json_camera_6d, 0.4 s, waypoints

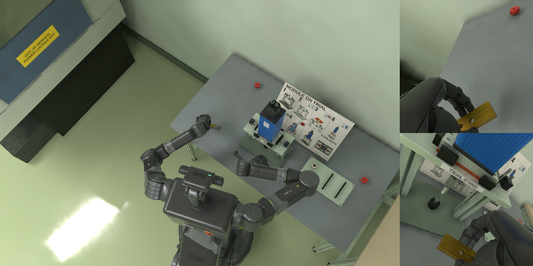R 314 173 1929, 14 38 91, 81 -58 12, 21, tips 14 29 124, 23 65 125, 6 65 124, -10 43 56, -22 42 51. L 49 -43 2121, 19 36 91, -4 93 -36, 21, tips 15 -27 124, 23 -63 125, 6 -63 124, -10 -42 56, -22 -42 51. Base. Camera 2026, -10 -37 -92
{"right": {"position": [0.314, 0.173, 1.929], "rotation": [-0.572, -0.722, 0.390, 0.809, -0.576, 0.119], "gripper": 0.021, "thumb": [0.014, 0.029, 0.124], "index": [0.023, 0.065, 0.125], "middle": [0.006, 0.065, 0.124], "ring": [-0.010, 0.043, 0.056], "little": [-0.022, 0.042, 0.051]}, "left": {"position": [0.049, -0.043, 2.121], "rotation": [0.981, -0.030, -0.189, -0.041, 0.931, -0.362], "gripper": 0.021, "thumb": [0.015, -0.027, 0.124], "index": [0.023, -0.063, 0.125], "middle": [0.006, -0.063, 0.124], "ring": [-0.010, -0.042, 0.056], "little": [-0.022, -0.042, 0.051]}, "base": [0.000, 0.000, 0.000]}

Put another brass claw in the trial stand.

{"right": {"position": [0.395, 0.126, 1.800], "rotation": [-0.595, -0.605, 0.529, 0.795, -0.540, 0.275], "gripper": 0.006, "thumb": [0.016, 0.049, 0.118], "index": [0.022, 0.055, 0.122], "middle": [0.006, 0.055, 0.120], "ring": [-0.010, 0.043, 0.056], "little": [-0.021, 0.042, 0.051]}, "left": {"position": [0.141, -0.083, 1.982], "rotation": [0.918, 0.261, -0.299, -0.355, 0.879, -0.320], "gripper": 0.006, "thumb": [0.017, -0.048, 0.118], "index": [0.022, -0.052, 0.122], "middle": [0.006, -0.054, 0.122], "ring": [-0.010, -0.043, 0.056], "little": [-0.021, -0.042, 0.050]}, "base": [0.000, 0.000, 0.000]}
